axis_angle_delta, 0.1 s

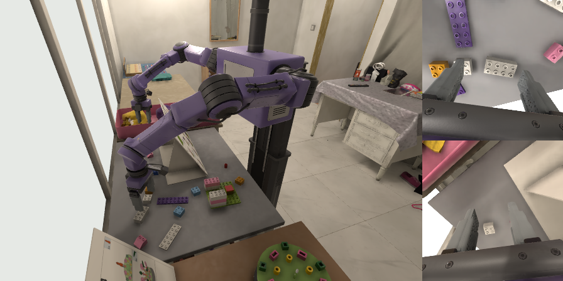R 441 -420 153, 0 0 -100, -82 58 0, 47. L 569 85 85, -1 0 -100, 65 76 -1, 83. Base. Camera 615 673 667, -41 -75 -53, -88 48 0

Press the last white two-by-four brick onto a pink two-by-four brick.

right position: 0.0 0.0 0.0
left position: 2.7 0.1 -2.7; rotation: -0.13 -0.58 -0.81 1.0
base: 0.0 0.0 0.0
